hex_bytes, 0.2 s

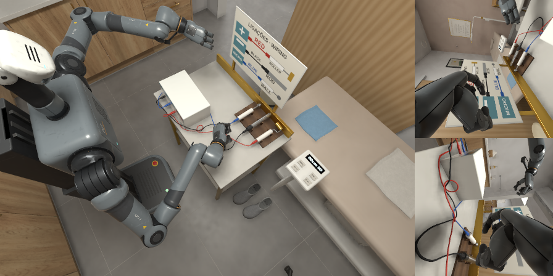R 101 894 419, 64 68 36, -31 -20 93, 12, tips 17 27 107, 26 66 109, 6 44 75, -13 40 67. L 10 709 800, 62 67 40, -68 21 71, 14, tips 18 -25 107, 26 -67 109, 6 -43 75, -13 -40 67. Base. Camera 1827, 0 92 40, 100 0 0

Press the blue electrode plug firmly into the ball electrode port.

8496F26E38487E8849DF0800800800800800800800800800800800800800800800800800800DAA800800800800800800800800800800800800800800800
